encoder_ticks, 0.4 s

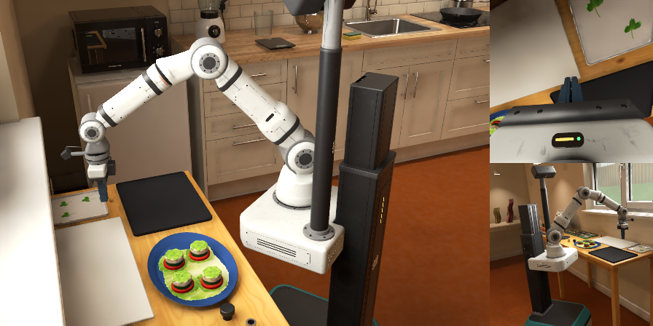R joints -40 37 88 -1 56 3, 516 382 98, 0 -1 -100, 62 -79 1, 2. Torso joints 392. Base. Camera -535 1289 870, 47 -76 -45, -85 -52 -1
1591,2466,3048,2040,2680,2077,2,392,0,0,2048

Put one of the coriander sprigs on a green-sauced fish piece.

1494,2379,3201,2044,2619,2172,0,392,0,0,2048
